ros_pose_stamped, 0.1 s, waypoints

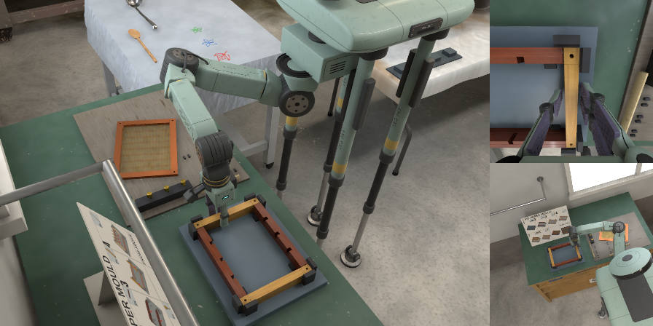R 607 232 53, -7 0 -100, 0 -100 0, 31. Base. Camera 963 899 990, -38 -60 -70, -86 50 4
pose: {position: {x: 0.6069, y: 0.2325, z: 0.0531}, orientation: {x: 0.999, y: -0.001, z: -0.034, w: 0.001}}
gripper: {position: 0.0313}
base: {forward: 0.0000, left: 0.0000, turn_left: 0.000}

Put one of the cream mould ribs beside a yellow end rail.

pose: {position: {x: 0.6069, y: 0.2325, z: 0.0631}, orientation: {x: 1.000, y: -0.002, z: -0.028, w: 0.002}}
base: {forward: -0.0001, left: 0.0002, turn_left: 0.000}
